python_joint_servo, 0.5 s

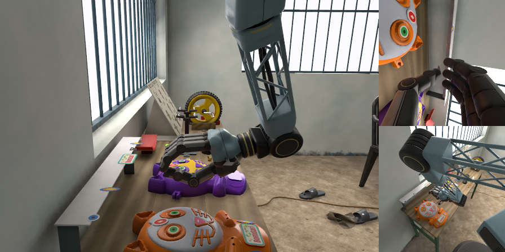R joints -42 85 -25 123 3 -97 28, 666 196 895, 84 45 -29, 26 14 96, 3, tips 0 -14 176, 30 12 178, 0 12 178, -30 12 178. Torso joints 719. Camera 326 752 1168, 44 -86 -25, -89 -46 1
arm.servo_j([-0.728, 1.477, -0.440, 2.138, 0.044, -1.686, 0.481])
arm.gripper.move(0.003)
arm.move_thumb(0.000, -0.014, 0.176)
arm.move_index(0.030, 0.012, 0.178)
arm.move_middle(0.000, 0.012, 0.178)
arm.move_ring(-0.030, 0.012, 0.178)
torso.move(0.719)

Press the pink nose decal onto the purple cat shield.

arm.servo_j([-0.606, 1.548, -0.600, 2.145, -0.151, -1.718, 0.572])
torso.move(0.717)
